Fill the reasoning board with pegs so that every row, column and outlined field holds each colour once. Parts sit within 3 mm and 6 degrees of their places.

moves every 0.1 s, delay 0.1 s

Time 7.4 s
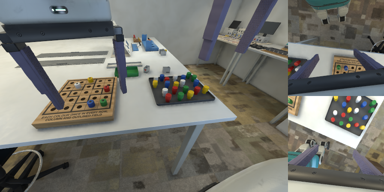C539 R550523323500600500592500540128e599478271 L469540300500600500408500460128e412493255 E477539

hold
B500500497
B499500491
B499500481
B498500471
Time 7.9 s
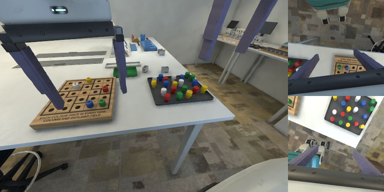C539 R550523323500600500592500540128e599478272 L469540300500600500408500460128e412493255 E477539

R501500500 L501500500 B498500462
B497500454
R501500499 L501500500 B497500446
B497500439
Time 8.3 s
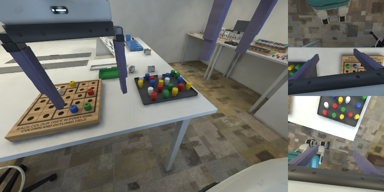C539 R550523323500600500592500540128e598478273 L469540300500600500408500460128e411493253 E477539

R501500500 B496500433
B495501428
B495501424
B496500422
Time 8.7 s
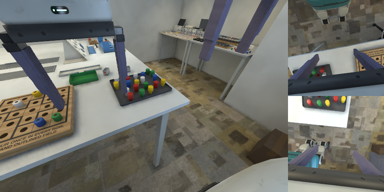C539 R550523323500600500592500540128e598478274 L469540300500600500408500460128e411493253 E477539

B496500420
R501500500 L501500501 B495500420
B495501420
B495501422
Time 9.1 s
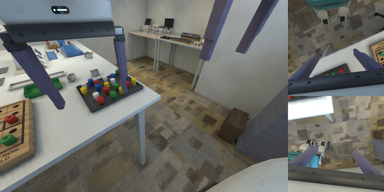C539 R550523323500600500592500540128e600478271 L469540300500600500408500460128e412493255 E477539

R499500500 B496500425
B496500430
B496500435
B497500441
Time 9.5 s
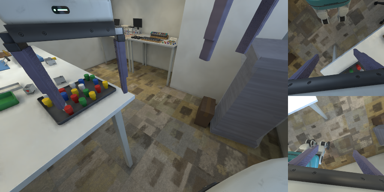C539 R550523323500600500592500540128e598478273 L469540300500600500408500460128e411492253 E477539

L499500499 B497500447
R499500501 B497500455
L499500500 B498500464
B499500474
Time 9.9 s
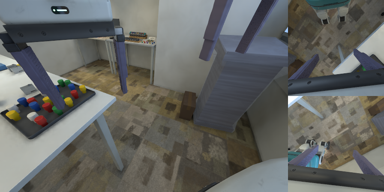C539 R550523323500600500592500540128e599478272 L469540300500600500408500460128e412493254 E477539

R499500500 B499500483
R498500500 L499500500 B499500492
R499500500
hold
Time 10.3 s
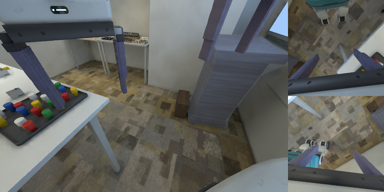C539 R550523323500600500591500540128e599478271 L469540300500600500408500460128e412493255 E477539

hold
hold
L500500500
hold
hold
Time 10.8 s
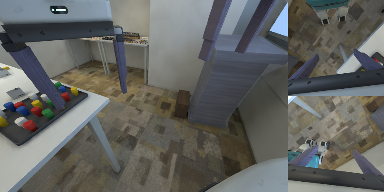C539 R550523323500600500592500540128e599478271 L469540300500600500408500460128e412493255 E477539

E505499
E522496
E551491
E585486
E615481
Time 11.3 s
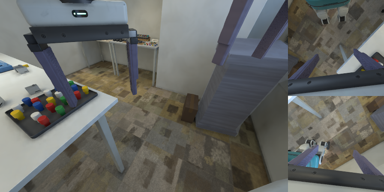C538 R561523316500600500596500529128e604478258 L478540303500600500404500472128e416493266 E484538

E637477
E647475
E645475
E631478
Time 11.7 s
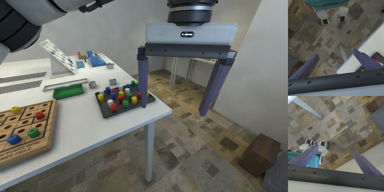C532 R598525266500600500596500471128e602480194 L521542301500600500404500529128e449495304 E517532

E607482
E574488
hold
hold
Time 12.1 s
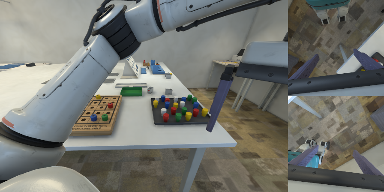C528 R604527219500600500574500433128e577482153 L550544284500600500426500567128e486497317 E543528

hold
hold
hold
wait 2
L496501505501493500460
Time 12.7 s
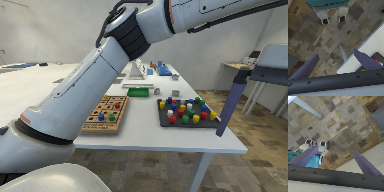C528 R604527215500600500572500430128e574482150 L552544282500600500429500570128e489497318 E545528

L491501511501484499460
L487501516502478498460
L484502520502473498500
L481502523502468498500
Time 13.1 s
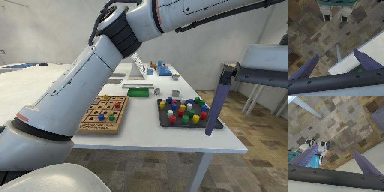C528 R604527215500600500572500430128e574482150 L548545287502600503413500550124e484496320 E545528

L479502526502464497460e468493509
L477503529502460496460e464492508
L475503531502457495460e463494507
L473503533502454495460e461497507
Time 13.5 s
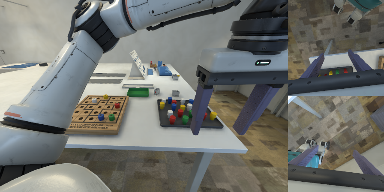C528 R604527215500600500572500430128e574482150 L538546299504600507400505495084e471493325 E545528

L473503534502452494465e460499506
L472503535502451492500e459501505
L471503536501450491500e458503503
L471503536500450490500e459506502
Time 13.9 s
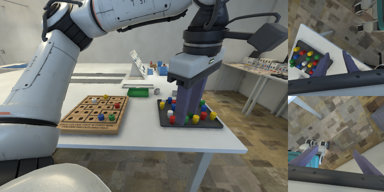C528 R604527215500600500572500430128e574482150 L526547314508599514430515431044e453493327 E545528

L471504536500450490500e461508501
L471504535500451489500e463511500
L472503534499453489500e465513500
L473503533499455488500e468515500
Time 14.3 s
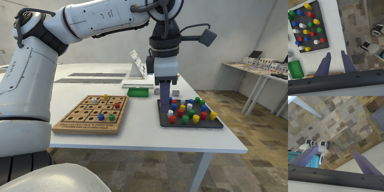C528 R604527215500600500572500430128e574482150 L513549329511597520498521402038e435497328 E545528

L474503532499457488500e471515499
L476502529499460489500e476521503
L479502527499463489500e481523504
L481503525498467490500
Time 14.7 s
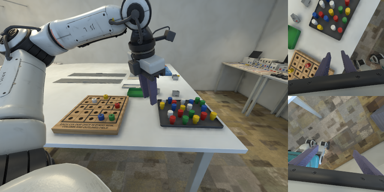C528 R604527215500600500572500430128e574482150 L503550342514595526559513421038e422505328 E545528

L483502521498471491500
L486501517499477493500
L489501513500483494500
L494500507500490497500
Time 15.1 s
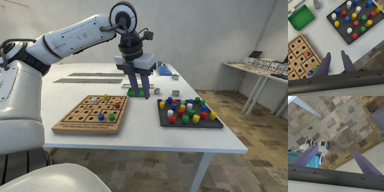C528 R604527215500600500572500430128e574482150 L496551351515594530587502450038e415512329 E545528

L498500502
L500500500500500500500
hold
hold
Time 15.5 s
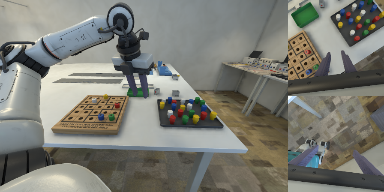C528 R604527215500600500572500430128e574482150 L494551352516594530589500455038e414514329 E545528

L508504501
L516508501
L526514502500501500500
L534519503500502500500
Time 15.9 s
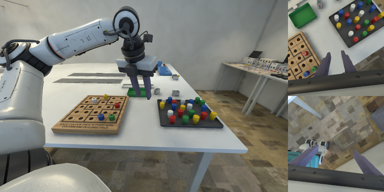C528 R604527215500600500572500430128e574482150 L499553353516594530589500455038e416512329 E545528

L539522503500503500500
L542523503500503500500
L542523503
L541523504501502499500
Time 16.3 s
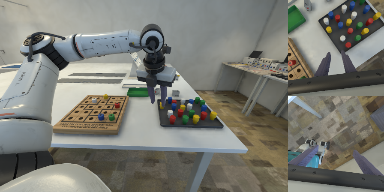C528 R604527215500600500572500430128e574482150 L516563354516594529588500452038e429508333 E545528

L538522503501503499500
L532520502
L522516502500501499500
L513513501500501499500
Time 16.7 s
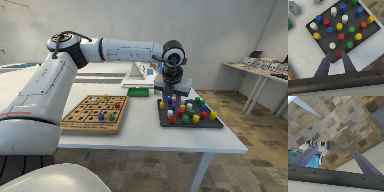C528 R604527215500600500572500430128e574482150 L531572355517594530586501449038e444506336 E545528

L505507501
hold
L500500500
hold
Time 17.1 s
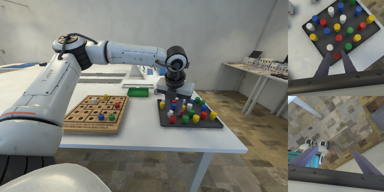C528 R604527215500600500572500430128e574482150 L533575355517594530586500449038e447507336 E545528

L500502500
L500511499e501501501
L501521499e502503502
L501522500
L500517500
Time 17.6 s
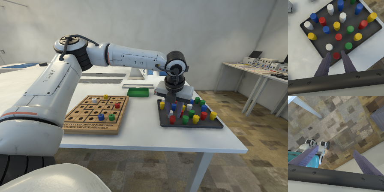C528 R604527215500600500572500430128e574482150 L534581355518594530586500449038e447509337 E545528

L500509500
L500503500
hold
hold
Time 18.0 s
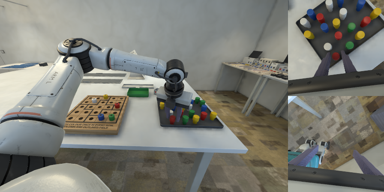C528 R604527215500600500572500430128e574482150 L534584355518594530586500449038e448510338 E545528

L500500500500500500479
hold
hold
hold
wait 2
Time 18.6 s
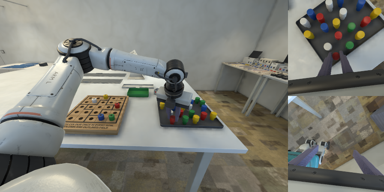C528 R604527215500600500572500430128e574482150 L534584355518594530586500449026e448510338 E545528

L500494500
L500484500
L494471503500499500500
L483460507500498500500
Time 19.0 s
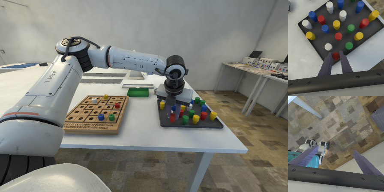C528 R604527215500600500572500430128e574482150 L533580355518594530586500449026e447509337 E545528

L468463514500496500500
L452477521500493500500e459504494
L442490525500491500500e453513494
L439497526500491501500e453521494
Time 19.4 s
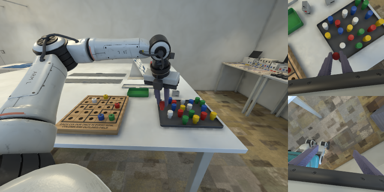C528 R604527215500600500572500430128e574482150 L517567362516594531590499456026e434508335 E545528

L438500526500491501500e457526493
L439501526500491501500e459532492
L439501527500491501500e465536492
L438501527500490501500
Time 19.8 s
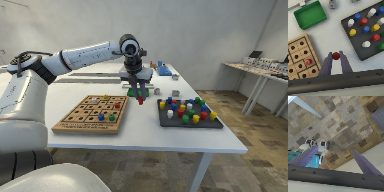C528 R604527215500600500572500430128e574482150 L491566373512594532595499467026e415520332 E545528

L438501527500490501500
L438500527500491501500
L438500527501491501500
L438500527501490502500
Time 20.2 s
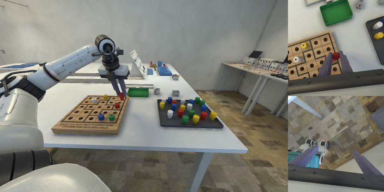C528 R604527215500600500572500430128e574482150 L464566385508594533598498480026e403534327 E545528

L438500527500490502500
L438500527500490501500
L437500527501490501500
L437500527501491501500
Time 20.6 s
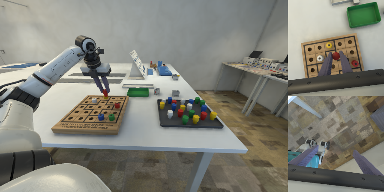C528 R604527215500600500572500430128e574482150 L434567397503594533600499496026e397544322 E545528

L441501526501491501500
L447503523501492502500
L458506518501494502500
L473509513501496501500
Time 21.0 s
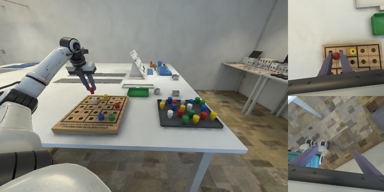C528 R604527215500600500572500430128e574482150 L413568406499594533600499506026e397544322 E545528

L486508507501497501500
L494504503
hold
hold
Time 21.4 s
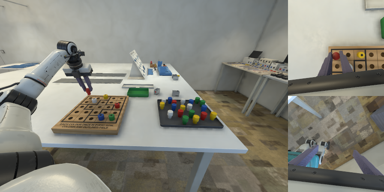C528 R604527215500600500572500430128e574482150 L408571408497594534600500510026e396544321 E545528

hold
L502506501
L503512502
L501514501
L500511500
